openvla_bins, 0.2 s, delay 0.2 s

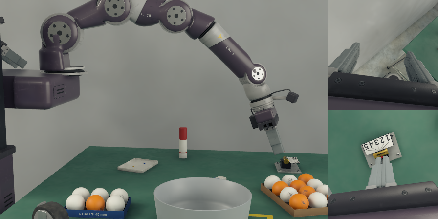R 324 113 1259, 34 94 4, -32 16 -93, 2. L -509 -161 1548, 69 54 48, 52 8 -85, 94. Base. Camera 365, 0 -99 -16

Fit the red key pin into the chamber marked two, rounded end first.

128 128 128 128 128 128 15 128 128 128 128 128 128 255 128 128 128
